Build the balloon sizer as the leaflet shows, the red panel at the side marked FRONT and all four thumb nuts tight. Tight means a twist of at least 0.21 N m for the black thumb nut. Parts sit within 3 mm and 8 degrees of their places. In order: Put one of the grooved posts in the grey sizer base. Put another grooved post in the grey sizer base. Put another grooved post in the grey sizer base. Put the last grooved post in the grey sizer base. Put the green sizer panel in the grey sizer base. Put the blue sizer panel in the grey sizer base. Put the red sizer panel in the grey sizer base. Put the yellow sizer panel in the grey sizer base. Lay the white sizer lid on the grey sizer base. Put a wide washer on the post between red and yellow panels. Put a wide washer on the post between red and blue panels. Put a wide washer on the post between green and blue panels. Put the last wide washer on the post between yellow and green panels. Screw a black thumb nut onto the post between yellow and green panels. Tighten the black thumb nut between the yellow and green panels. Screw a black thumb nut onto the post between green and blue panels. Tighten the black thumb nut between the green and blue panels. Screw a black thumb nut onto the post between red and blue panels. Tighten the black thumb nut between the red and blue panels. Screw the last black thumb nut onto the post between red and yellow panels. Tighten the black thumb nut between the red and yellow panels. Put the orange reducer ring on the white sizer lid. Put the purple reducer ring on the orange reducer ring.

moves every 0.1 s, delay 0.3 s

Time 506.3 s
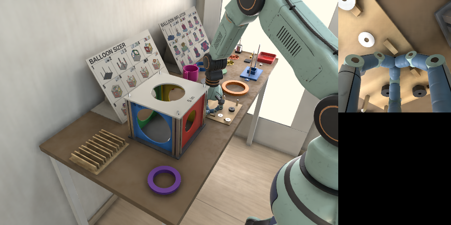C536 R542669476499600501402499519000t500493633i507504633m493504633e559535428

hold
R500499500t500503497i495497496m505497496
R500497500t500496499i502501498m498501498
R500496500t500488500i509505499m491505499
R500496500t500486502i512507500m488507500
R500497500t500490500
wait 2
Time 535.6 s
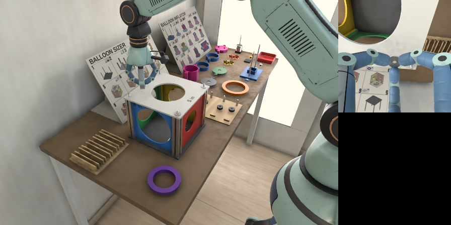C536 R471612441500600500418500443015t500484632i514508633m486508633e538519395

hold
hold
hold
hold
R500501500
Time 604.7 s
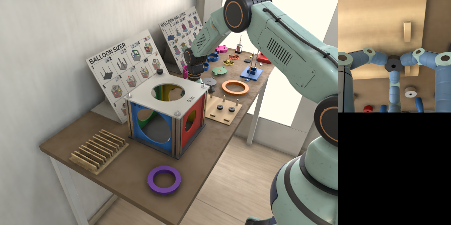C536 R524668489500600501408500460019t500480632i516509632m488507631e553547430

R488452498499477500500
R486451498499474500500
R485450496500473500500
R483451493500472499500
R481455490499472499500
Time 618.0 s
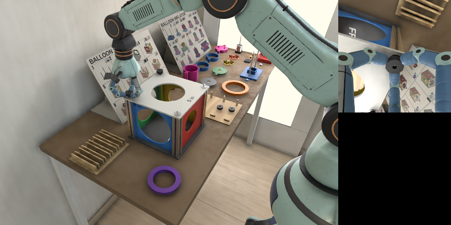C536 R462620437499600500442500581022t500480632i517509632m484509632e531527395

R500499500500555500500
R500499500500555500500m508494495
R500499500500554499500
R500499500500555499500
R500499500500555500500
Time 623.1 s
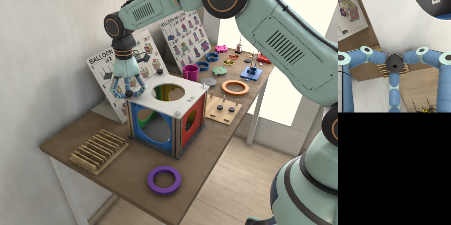C536 R461620437499600500544500410031t500476632i520512633m479511633e531527395

hold
hold
R500500500500500500500
Rt500505500i496498500m505498499
R500500500500501500500
R500501500500504500500i496498500m505498500
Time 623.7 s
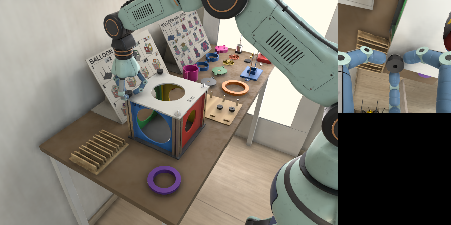C536 R462620437500600500575500434031t500476632i520512633m479511633e531527395

R500501500500510500500t500503500i500500499m500501500
R500501500500517500500t500500499i497498498m503498498
R500501500500529500500t500503498i493496496m506495496
R501500500500541500500t500505496i490495494m509493494
R500500500500549500500t500505497i491496495m508494495
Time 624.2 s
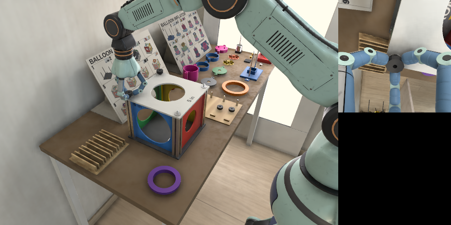C536 R461620437499600500564500423024t500481632i518510633m483511633e531527395

R500500501500553500500
R500499501500555500500
R500499500500555500500
R500499500500555500500
R500500500500555499500
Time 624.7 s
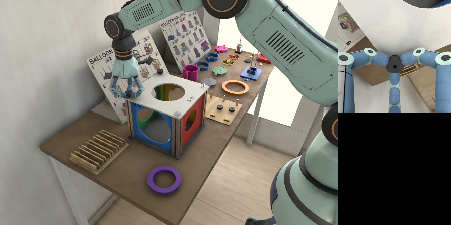C536 R461620437499600500478500402022t500481632i517509632m484509632e531527395

R500500500500554499500
R500499500500555500500
R500499500500555500500
R500499500500555500500
R500499500500554500500
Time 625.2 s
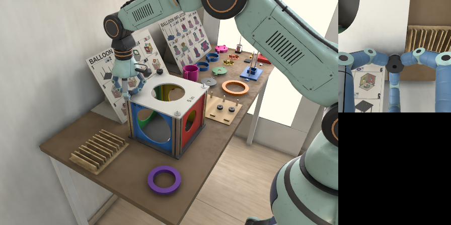C536 R462620437500600500405500470022t500481632i517509632m484509632e531527395

R500499500500555500500
R500499500500555500500
R500499500500554500500
R500499500500555500500
R500499500500555500500
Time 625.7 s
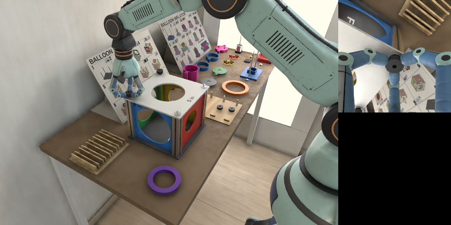C536 R462621437499600500420500559022t500481632i517509632m483509632e531527395

R500499500500555500500
R500499500500554500500
R499499500500555499500
R499499500500555499500
R499499500501554500500
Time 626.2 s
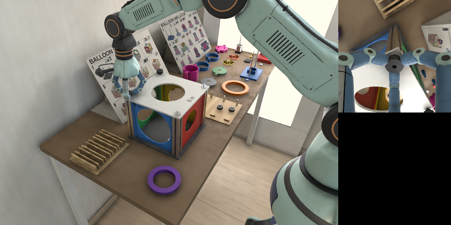C536 R462621437499600500511501599022t500481632i517509632m483509632e531527396

R500499500501554500500
R500499500500555500500
R499499500500555500500
R499499500500554500500
R500499501500550500500
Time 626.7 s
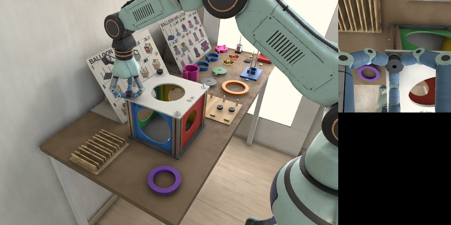C536 R462621437499600500591501541022t500481632i516509632m483509632e531527395

R500499501500531500500
hold
hold
R500499501500500499500
hold
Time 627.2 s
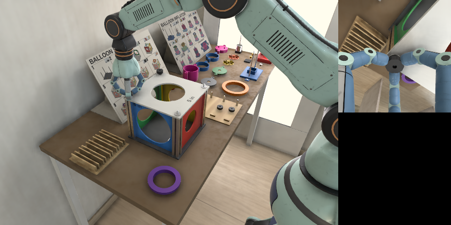C536 R462621437499600500593501463022t500481632i516509632m483509632e531527395

hold
R500499500500497500500t500504498i495497497m506496496
R500499500500493500500t500501499i498499499m502498499
R500499501500481500500t500499500i501500500m499501500
R500499501500468500500t500497500i503501500m498502500
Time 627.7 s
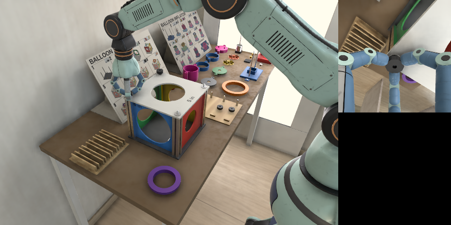C536 R462621437500600500593500463022t500481632i516509632m483509632e531527395

R500500500500456501500t500496500i503501500m498502500
R500500500500447501500t500497500
R500500500500444500500
R500500500500443500500i501501500m499501500
R500501500500444500500
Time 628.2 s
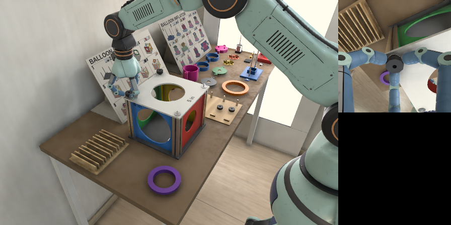C536 R462620437499600500596501529029t500477632i519511632m480511633e531527395

R500500500500443500500
R500500500500444500500t500500501
R500500500500443500500
R500500500500444500500
R500500500499444500500
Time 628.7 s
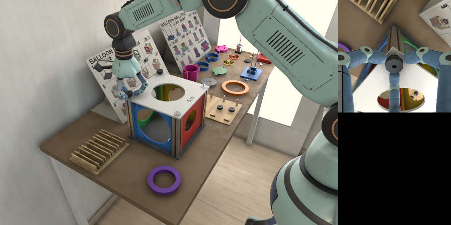C536 R462620437499600500529500596031t500476632i520512633m479512633e531527395

R500500500499443500500
R500500500500443500500
R500500500500444500500
R500500500500443500500
R500500500500444500500
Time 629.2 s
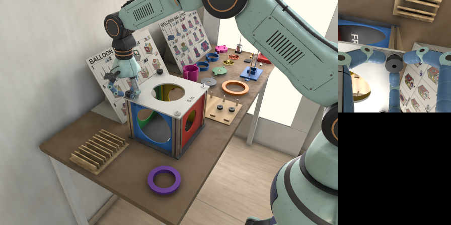C536 R462620437499600500422499563031t500476633i520512633m479512633e531527395

R500500500500444500500
R500500500500443500500
R500500500500444500500
R500500500500444500500
R500500500500443500500
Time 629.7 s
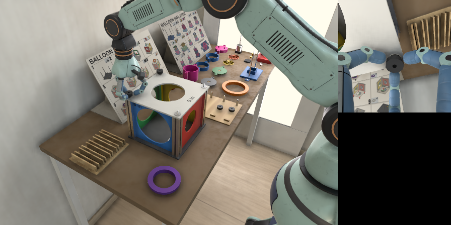C536 R462620437499600500404499471031t500476633i520512633m479512633e531527395

R500500500500444500500
R500500500500443500500
R500500500500443500500
R500500500500443500500
R500500500500444501500
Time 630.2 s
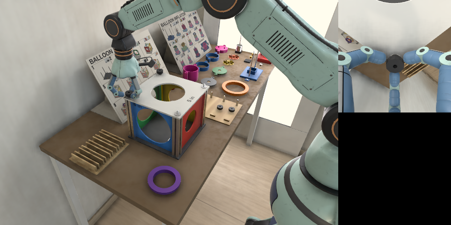C536 R462620437500600500481500402031t500476633i520512633m479512633e531527395

R500500500500448501500
R500500500500468500500
hold
hold
hold
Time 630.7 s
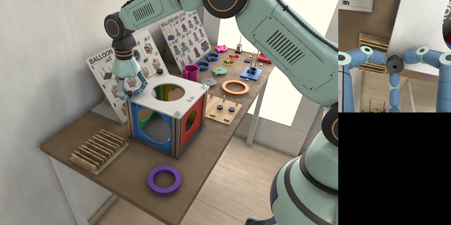C536 R462620437499600500575501434031t500476633i520512633m479512633e531527395

hold
hold
hold
R500501500
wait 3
R500500500500501500500t500505500i496497500m505497500
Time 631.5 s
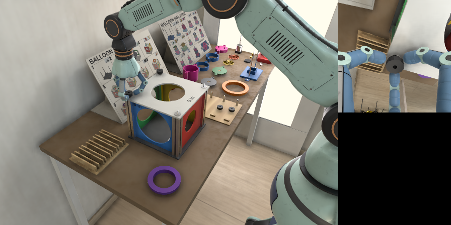C536 R462621437499600500575501434031t500476633i520512633m479512633e531527395

R500500500500504500500
R500500500500510500500t500505500i496497500
R500500500500517500500t500499500i499500500m501500500
R500500500500529500500t500501498i496499497m504498497
R500500500500541500500t500504497i492497495m507495495
R500500500500548500500t500506496i490495494m509494493
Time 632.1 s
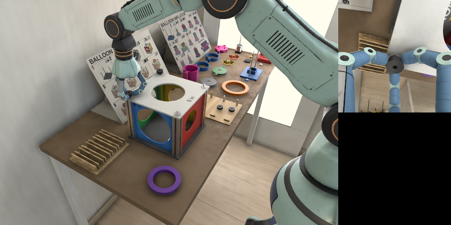C536 R462621437499600500568501426024t500481633i518510633m483510633e531527395

R500500500500552500500
R499499500500554500500m508494495
R499499500500555500500
R500499500500555500500
R500499500500554500500
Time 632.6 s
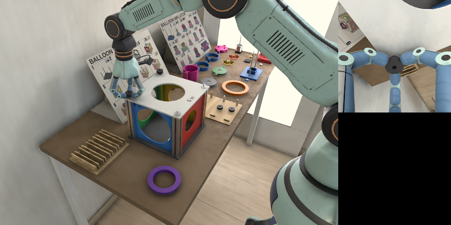C536 R462621437499600500479500402022t500481632i517509632m484510632e531527395

R500499501500555500500
R500499500500555500500
R500499500500555500500
R500499500499554500500
R500499500499554500500
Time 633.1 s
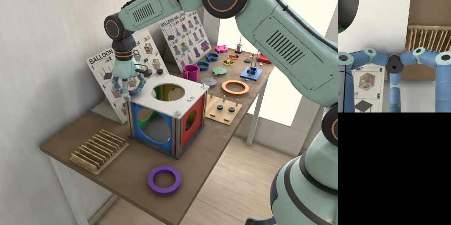C536 R462621437499600500409499460022t500481632i517509632m484510632e531527395

R500499500500554500500
R501499500500555500500
R501499500500555500500
R500499500500554500500
R500499500500554500500
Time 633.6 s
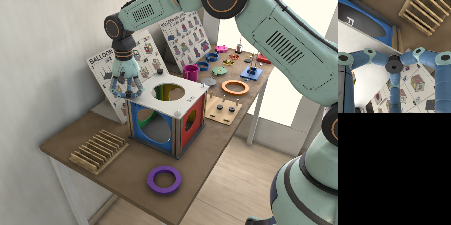C536 R461621437499600500426499567022t500481632i517509632m484510632e531527395

R500499500500555500500
R500499500500554500500
R500499499500555500500
R500499499500555500500
R500499499500555500500
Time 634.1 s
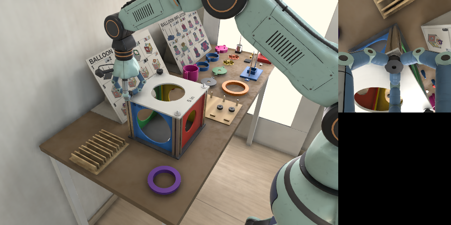C536 R462621437499600500521500598021t500481632i517508632m484510632e531527396

R500499500500554500500
R500499500500554499500
R500499499500555499500
R499499499501555500500
R499499500501551500500
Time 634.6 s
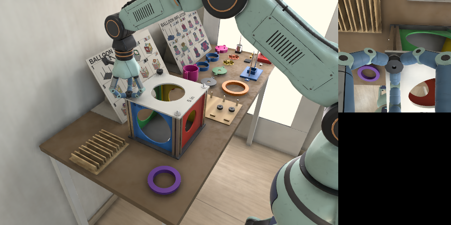C536 R462621437499600500595501531021t500481632i517509632m484510632e531527396

R499499500500532500500
hold
R499499500500501500500
hold
Rt500504498i494497496m506495496
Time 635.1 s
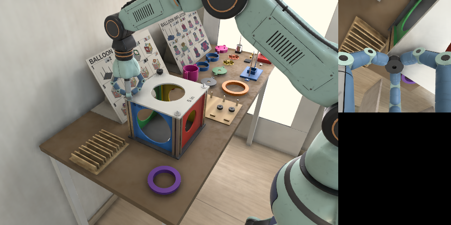C536 R462621437499600500593501463022t500481632i517509632m484510632e531527395

R499499500500497500500t500501499i498499499m502498499
R499499500500493500500t500499500i501500500m499500500
R500499500500481500500t500497500i502501500m497502500
R500499500500468500500t500496500i503501500
R500500500500456500500
R500501500500447500500i501501500m498501500
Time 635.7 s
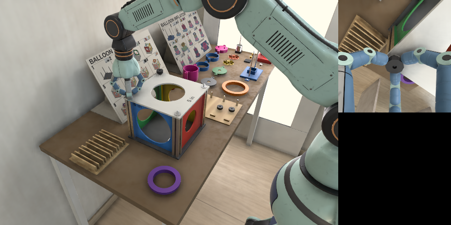C536 R462621437499600500597501476025t500479632i519510633m483511633e531527395

R500501500500444500500i501501500m498500500
R500500500500444500500
R500500500500443500500t500500501i500501500
R500500500499443500500i500501500
R500500500499443500500
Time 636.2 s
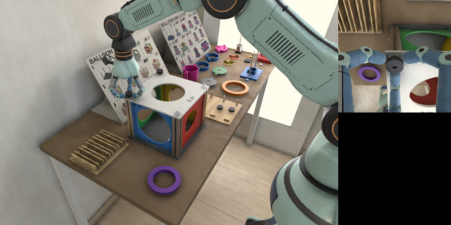C536 R462621437499600500575500567031t500476632i521511633m480512633e531527395

R500500500500443500500
R500500500500443500500
R500500500500444500500
R500500500500443500500
R500499500499444500500
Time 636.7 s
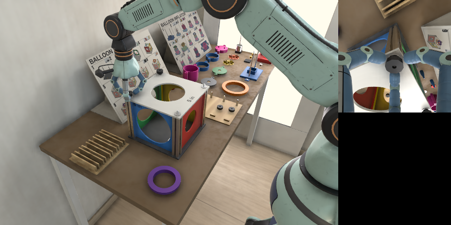C536 R462621437500600500476500597031t500476633i521512633m480512633e531527395

R500500500499444500500
R500500500500444500500
R500500500500444500500
R500500500500443500500
R500500500500444500500
